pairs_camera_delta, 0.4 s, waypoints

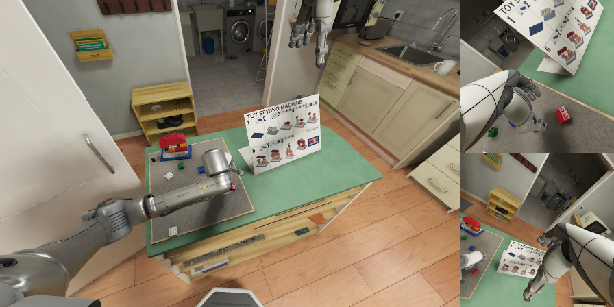R 168 -230 405, 0 67 74, -11 -74 67, 104, tips 9 -10 133, 25 112 135, 6 113 135, -11 113 131. L -15 88 795, 0 67 74, -17 73 -67, 52, tips 13 -16 134, 25 -85 135, 7 -84 135, -11 -43 71. Base. Camera 736, 0 -67 -74

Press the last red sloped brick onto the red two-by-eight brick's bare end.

R: position x=+0 y=+0 z=+0 rotation rx=+0.0 ry=+0.0 rz=+0.0 middle middle_x=+0 middle_y=+0 middle_z=+0 | L: position x=+26 y=+38 z=+9 rotation rx=+0.1 ry=+1.6 rz=+1.4 grip=-1 thumb thumb_x=+0 thumb_y=+0 thumb_z=+0 index index_x=+0 index_y=+1 index_z=+0 middle middle_x=+0 middle_y=+1 middle_z=+0 ring ring_x=+0 ring_y=+0 ring_z=+0 | base forward=+0 left=+0 turn_left=+0.0
